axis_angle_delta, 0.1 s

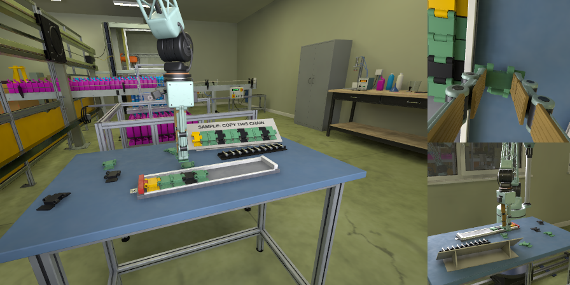R 536 -400 76, 2 1 -100, 100 -2 2, 41. Camera -152 -304 324, 91 -29 -31, -31 -95 -3

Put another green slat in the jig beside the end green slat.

position: -5.3 -4.2 -0.1; rotation: -0.68 0.66 0.32 1.5; gripper: 3.0
